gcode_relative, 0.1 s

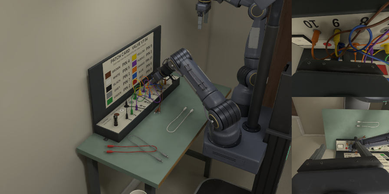R 393 -309 463, -1 0 -100, -10 100 0, 100. L 633 -177 83, 64 -12 -76, 18 98 0, 11. Base. Camera -248 1397 1110, 43 -73 -53, -86 -51 0

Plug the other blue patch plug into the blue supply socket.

T2 G91 G1 X0.0 Y0.0 Z0.0 A0.0 B0.0 C0.0 S23.8
